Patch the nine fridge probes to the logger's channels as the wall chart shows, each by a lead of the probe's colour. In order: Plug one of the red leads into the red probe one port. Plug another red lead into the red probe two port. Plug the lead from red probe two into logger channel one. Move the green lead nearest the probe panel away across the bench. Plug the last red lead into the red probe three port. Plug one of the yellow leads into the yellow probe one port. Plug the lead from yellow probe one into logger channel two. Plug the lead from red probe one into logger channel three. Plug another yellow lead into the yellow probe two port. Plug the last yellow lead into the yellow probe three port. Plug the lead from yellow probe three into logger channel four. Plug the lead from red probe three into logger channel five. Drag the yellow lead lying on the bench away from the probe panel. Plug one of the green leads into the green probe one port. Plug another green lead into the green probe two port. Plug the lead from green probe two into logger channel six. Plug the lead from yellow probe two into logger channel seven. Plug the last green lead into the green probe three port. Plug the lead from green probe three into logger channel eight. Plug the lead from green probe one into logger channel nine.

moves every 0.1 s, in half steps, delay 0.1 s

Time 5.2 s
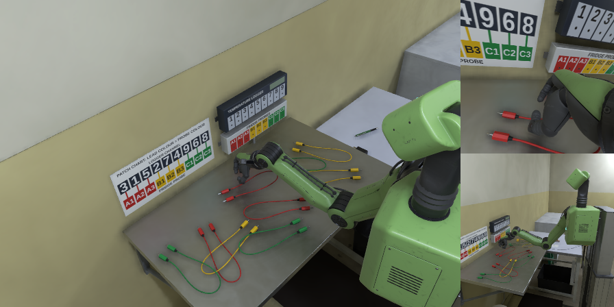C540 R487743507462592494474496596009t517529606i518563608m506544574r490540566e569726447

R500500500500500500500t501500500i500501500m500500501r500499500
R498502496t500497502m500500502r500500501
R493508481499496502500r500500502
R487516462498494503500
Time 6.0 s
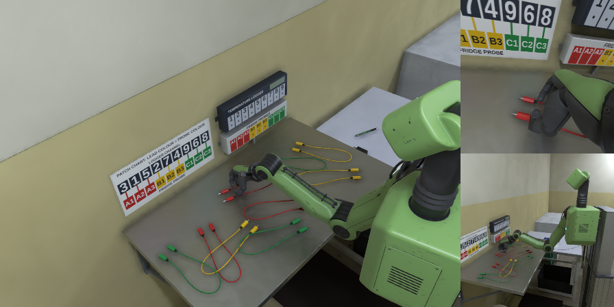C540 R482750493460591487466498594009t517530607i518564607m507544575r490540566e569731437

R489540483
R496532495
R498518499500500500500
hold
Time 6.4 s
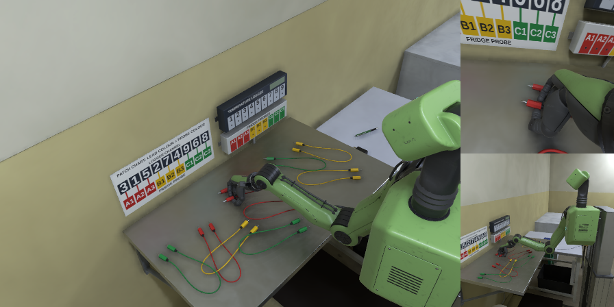C540 R481756491459590486465499594008t518531606i518564607m507544575r490540566e569731435

R500506500500500500500
Rt500503501i500496500
R500504500t500504501
Ri501495501
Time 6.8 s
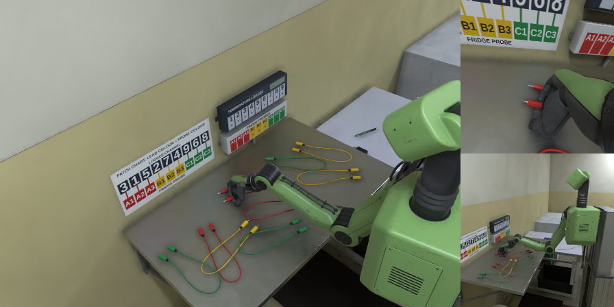C540 R481756491459590486465499594004t518533606i518561608m507544575r490540566e569732435

Ri501495500
R499506502t500499499i500498499m500500499
R501506503t500504497i500495496m500500497r500500498
Rt501508496i502492495r500500497
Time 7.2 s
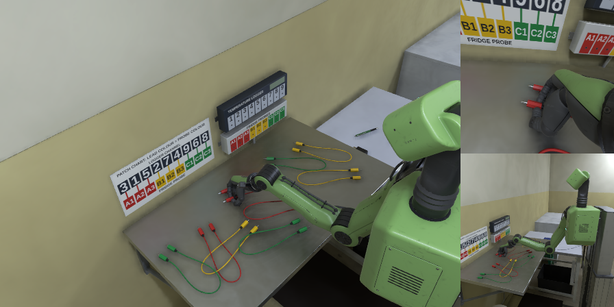C540 R481756491459590486465499594003t518533605i518559607m507544573r490540566e569732435

R502504501t501509496m500500497r500500497
Rt501510496i502491496m500500497r500500497
Rm500500497r500500497
Rm500500497r500500497
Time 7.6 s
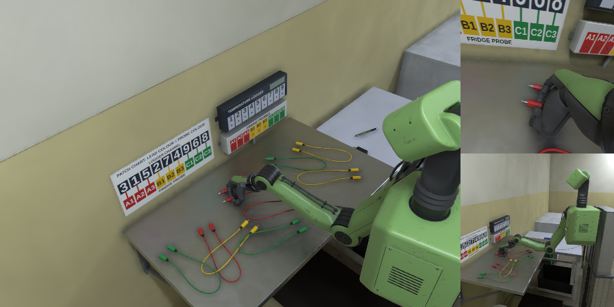C540 R481757491459590486465499594001t519535605i520558607m507544569r490540562e569732435

Rm500500497r500500497
hold
R500500500t501512494i501488494m500500497r500501497
R499486502t502519489i503482489
R499466502t502520488i503482488m500500497
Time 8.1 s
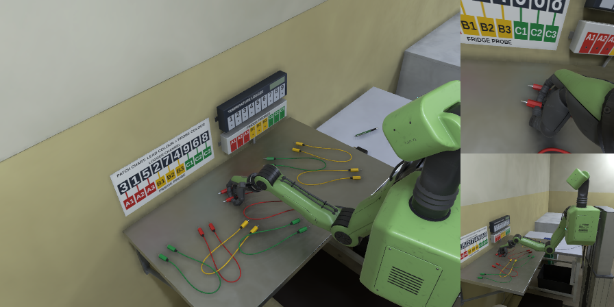C540 R481756491459590485465499594001t519535605i519558607m507544566r490541558e569731435

R499446502t501516492i503486492r500501498
R499432502499502502500t501511494i502490494m500501498
R486414507494510506500t501510495i502491495r500501499
R470400516487520513500m500501499r500501500
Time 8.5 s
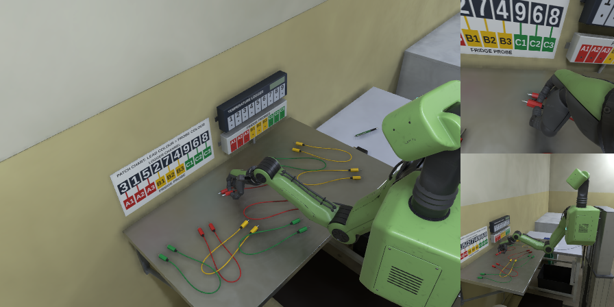C540 R480744492458590486467499594001t518535606i518558607m507544563r490542555e565729438

R458394523478528519500
R455398528473536523500t501511494i502490494
R468410537470540521500t501514493i502487493
R492430545470544516500t501516491i502485491
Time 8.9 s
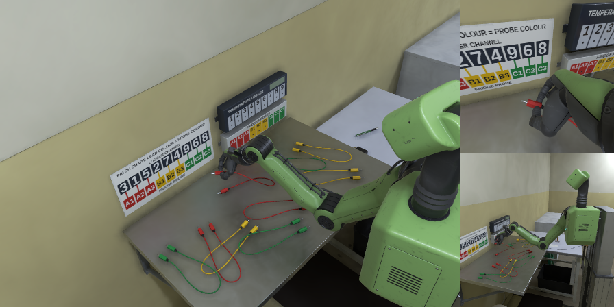C540 R471723497443580483487512598001t518535606i520558607m507545562r490543556e554718446

R530466553471548504500t502518489i502483489
R559500559472550496500t503520487i504482487
R577526561473550490500t503522486i504480486
R582542557474550488500t502518489i503483489
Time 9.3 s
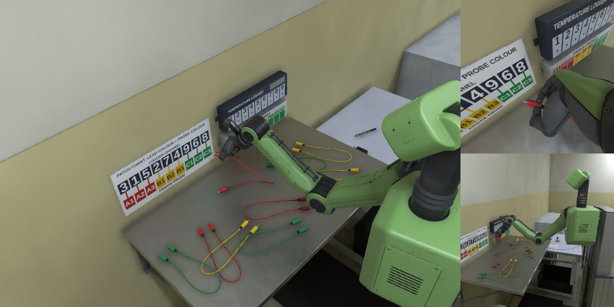C540 R478717508436575488521533592001t518535606i519558607m507545562r490543556e556713455

R579552550476550489500
R574560547476550489500t502517490i503484490
R560564554478548490500t502515492i503486492
R540562560481542492500t501510494i501490494r499501499
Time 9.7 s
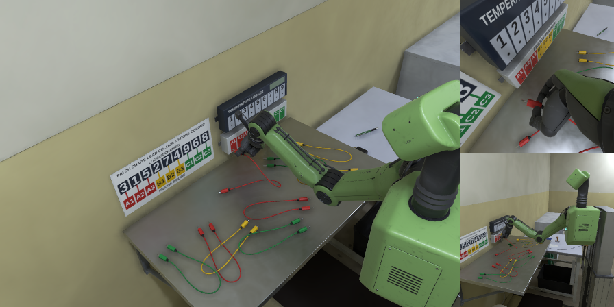C540 R494729519439579497554545571001t518535606i519558607m507545562r490543556e561712460

R509544552489524498500t501512494i502489494
R485526541496508499500t502514492i503486492
R476512529499500502500t502517490i503484490r500499501
R480506523499500502500t502519488i504483488
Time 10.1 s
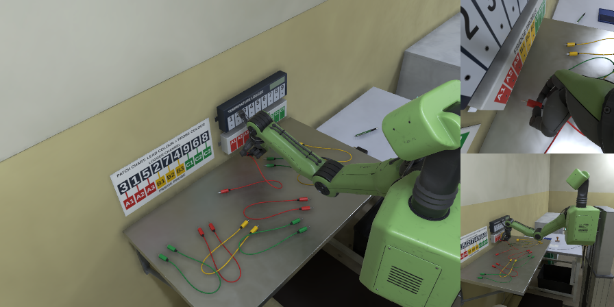C540 R494737529440580500565549558001t518535606i518558607m507545562r489544555e558705464

R489502512t502521487i504481487
hold
Rt502516491i503485491r500501499
Rt501512494i502489494m500501499
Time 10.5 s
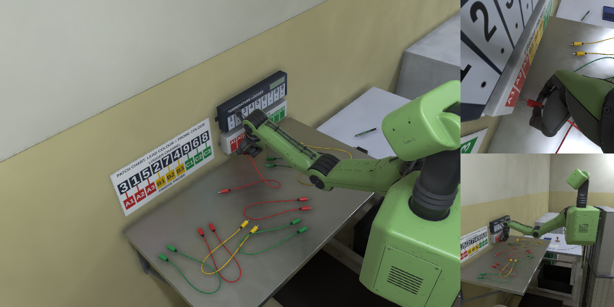C540 R492738531440580499565549558001t518536606i518558607m507545562r489543556e556703465

Rt501509495i502491495
hold
R496500502499502502500m500499501
R489500505498506503500
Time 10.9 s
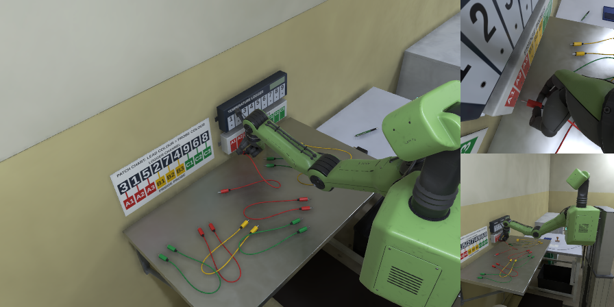C540 R492738531439580500565549558002t518535606i519558607m507546561r489544555e556703465

R486500507498508503500
R491500506
R494500506
R496500507500500500500
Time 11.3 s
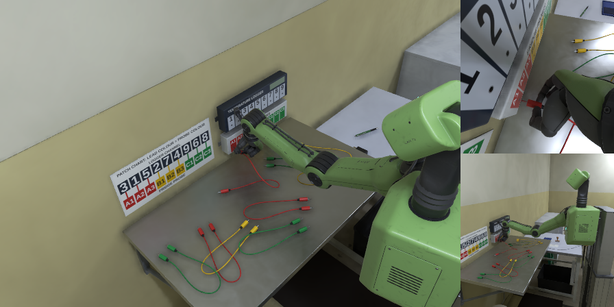C540 R490738533438578501566552555001t518535606i519558607m507545562r489544555e554700466

R497500505
R496498502500500500500
R496500502
hold
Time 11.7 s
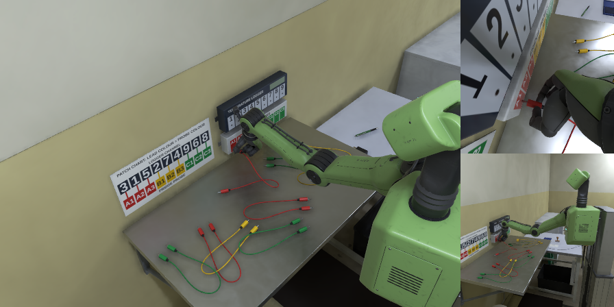C540 R489738534438578500566552555001t518535606i519558607m507545562r489544555e553699466

hold
Rt502512494i502489494r500499501
Rt502515492i502486492
R497498505t503518489i502483489
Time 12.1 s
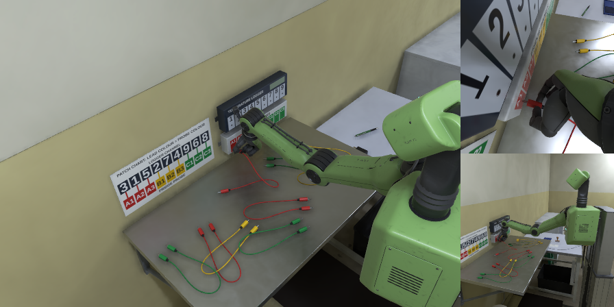C540 R489738534438578500566552555001t519535606i521558608m507545562r489543555e553699466

R490494508499500502500t502520487i501481486
R486496510t504522486i504480486
R487496513499500502500
R488496511
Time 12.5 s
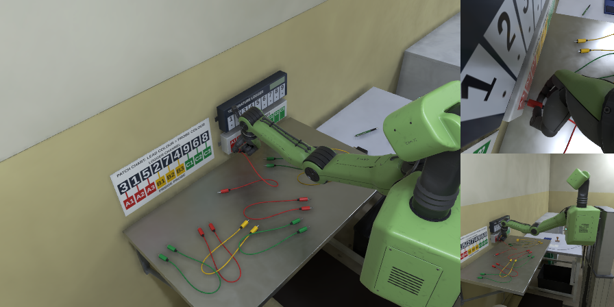C540 R488738535437578500565553554001t517536605i518558607m507545562r489543556e551695467

R487498513
R486498514499500502500
R486496514
R489498509
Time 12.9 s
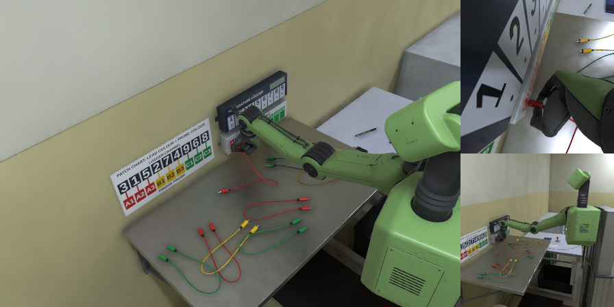C540 R487738536437578499565554553000t517536605i518558607m507545562r489543556e550692468

hold
hold
R495500504
R501500498503500499500
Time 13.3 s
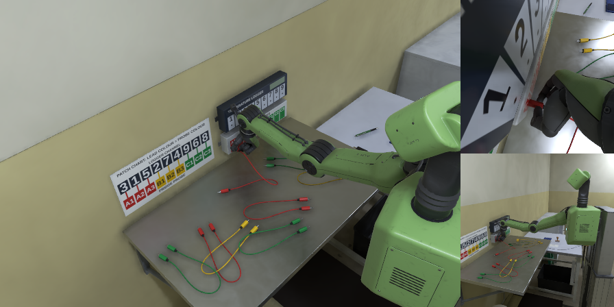C540 R487737536437577499565554553000t517536605i518558607m507545562r489543556e550692468

R502500497
R502500497t502517490i503484490
R502500497t500506497i501494497
Rt499499500i500501500
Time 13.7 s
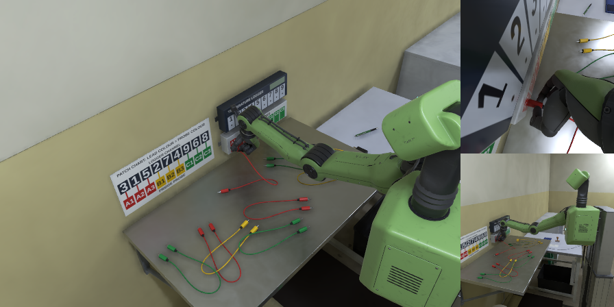C540 R487737536437577500565553554001t518536605i519558607m507545562r489543556e551695467

Rt499498500i499502500
Rt500496501i500502499
Rt500496501i500503500
Rt500497500
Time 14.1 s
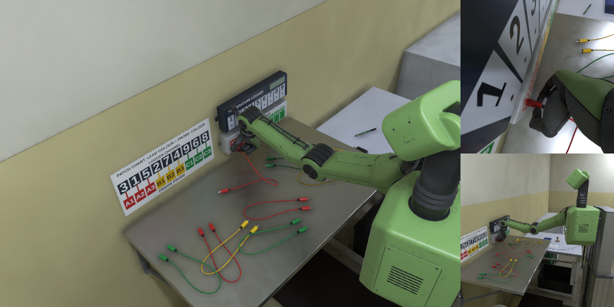C540 R487738536437578500565553554006t517532606i518561607m507545562r489543556e551695467

Rt500499499
Ri499501500m500499505r500498504
Rt500499500i499501500m500499506r500499505
Rm500500507r500500506
Rm500500506r501499506
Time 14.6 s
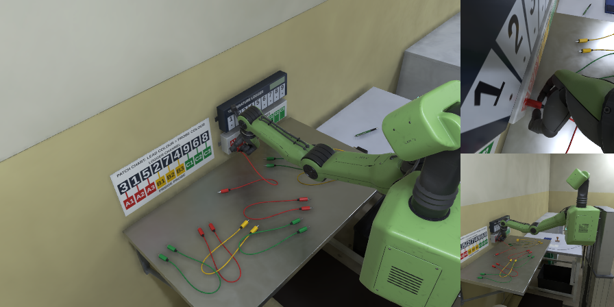C540 R487738536437578500565553554009t517530606i518563608m507544567r489542560e551695467

Rt500500501m500500505
R503498499m500500504r500499503
R511490498501500498500
R519480496502500497500r500500501
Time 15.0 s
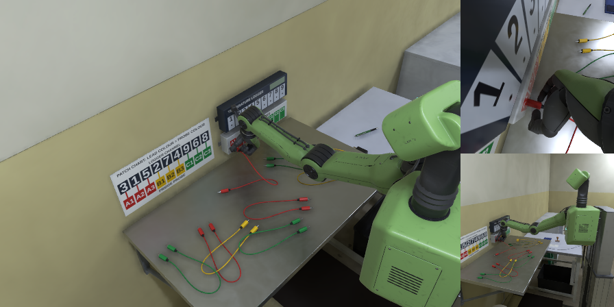C540 R488737535437578500566553554009t517530607i518564608m507544574r490540565e552696467

R529476493502502497500
R537476488503502495500
R554482495509502497500
R570488510518502498500
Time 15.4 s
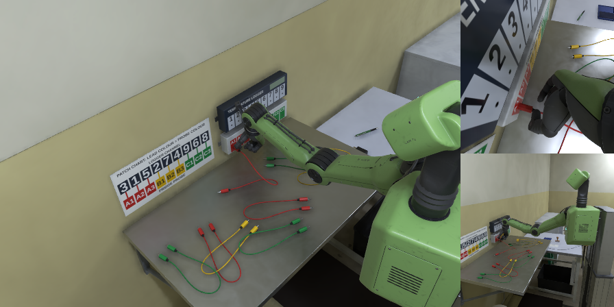C540 R495732534439579503568550554009t517530607i518564608m507544574r490540566e558703467

R583498541529500500500
R586504569538498501500
R586500584543494500500
R583490584549490499500
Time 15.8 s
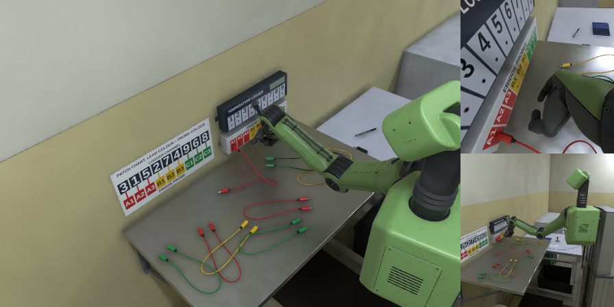C540 R512732545439577520567536564009t517530607i518564608m507544574r490540566e576711469

R582478579552484498500
R581468570554480495500
R573458560552476494500
R563452546550474493500
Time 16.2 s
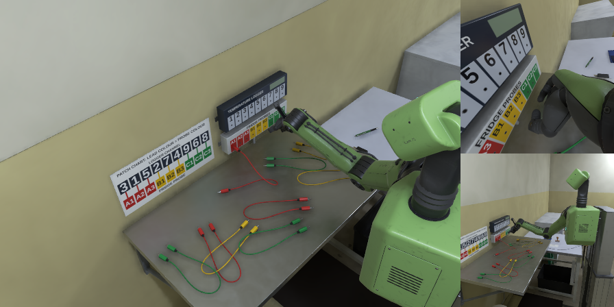C540 R529727562438567540559507581009t517530607i518564608m507544574r490540566e597713472

R549448530547470490500
R538446518545468489500
R526446505544464488500
R516448494540462486500
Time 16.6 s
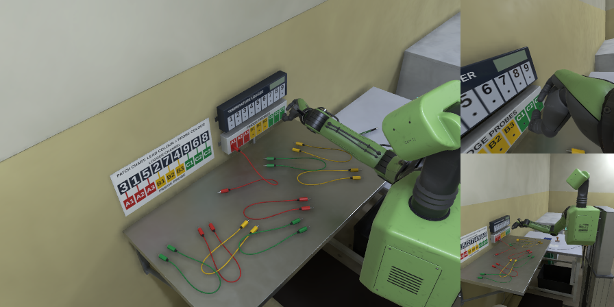C540 R538715568432557546539474588009t517530607i518564608m507544574r490540566e616708473

R506450480538460487500
R499454468536458486500
R493462457533454486500
R488468449530452484500
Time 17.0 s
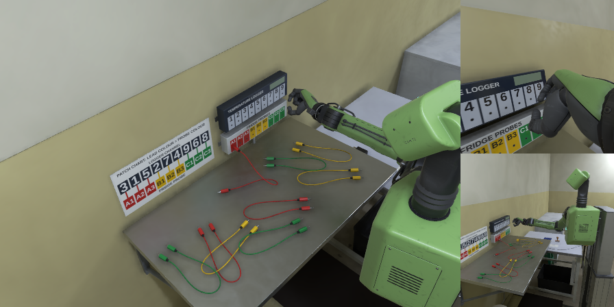C540 R539705563425553540508447585009t517530607i518564608m507544574r490540566e630698475

R487476441527452484500
R485480432524450485500
R483486424522448486500
R486492416518448483500
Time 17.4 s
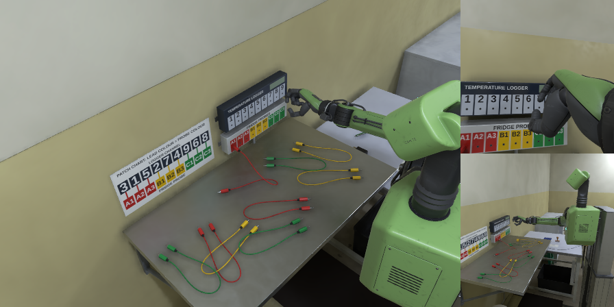C540 R535701549420556523473433569009t517530607i518564608m507544574r490540566e638687477

R489500411515448484500
R493504406514446483500
R498508402511446483500
R501510400508444484500
